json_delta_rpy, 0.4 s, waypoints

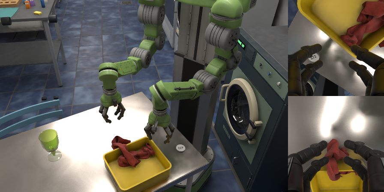R 496 -95 152, 0 0 -100, -93 36 0, 30, tips 18 -23 147, 18 23 146, -18 23 147, -18 -23 147. L 441 144 132, -1 0 -100, 34 -94 -1, 54, tips 19 35 146, 18 -35 147, -18 -35 147, -18 35 147. Base. Camera 1125 638 1016, -60 -51 -61, -65 76 0

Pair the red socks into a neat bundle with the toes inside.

{"right": {"position": {"x": -0.1, "y": 0.1, "z": 0.0}, "thumb": {"thumb_x": 0.0, "thumb_y": -0.5, "thumb_z": -0.1}, "index": {"index_x": 0.0, "index_y": 0.3, "index_z": 0.3}, "middle": {"middle_x": 0.0, "middle_y": -0.7, "middle_z": -0.5}, "ring": {"ring_x": 0.0, "ring_y": 0.3, "ring_z": 0.1}}, "left": {"position": {"x": 83.3, "y": -41.5, "z": 6.2}, "rotation": {"roll": 0.0, "pitch": -0.8, "yaw": 29.3}, "thumb": {"thumb_x": 0.0, "thumb_y": 0.0, "thumb_z": 0.8}, "index": {"index_x": 0.0, "index_y": -0.3, "index_z": 0.0}, "middle": {"middle_x": 0.0, "middle_y": 0.1, "middle_z": 0.2}, "ring": {"ring_x": 0.0, "ring_y": -0.7, "ring_z": 0.3}}}
